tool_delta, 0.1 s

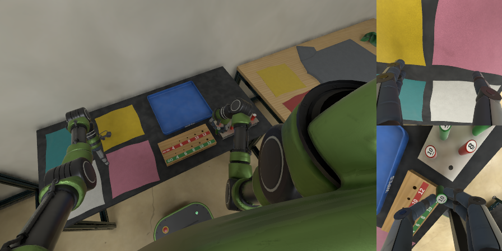R 161 824 462, 0 100 0, 90 0 -43, 11, tips 0 -13 145, 12 16 146, -12 15 146. L -444 860 347, 0 100 0, 43 0 -90, 126, tips 0 75 145, 12 -74 147, -12 -74 147. Base. Camera 945, 0 86 50, 100 0 0

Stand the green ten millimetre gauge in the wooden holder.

R465470501500500500489t500514494i500487495m500489496 B500500500
